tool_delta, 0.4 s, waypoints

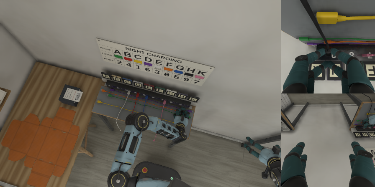R 553 998 93, 16 82 55, -96 0 28, 112, tips 19 -66 131, 19 66 131, -19 66 131, -19 -66 131. L 265 1325 346, 24 53 81, -96 0 28, 9, tips 19 12 131, 19 -13 130, -19 -5 130, -19 5 130. Base. Camera 2227, 0 94 33, 100 0 0

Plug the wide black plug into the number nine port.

R500500500500500500500t500500500i500500500m500500500r500500500 L491499506500500500491t500477488i499534478m500532476r500469477 B500500500
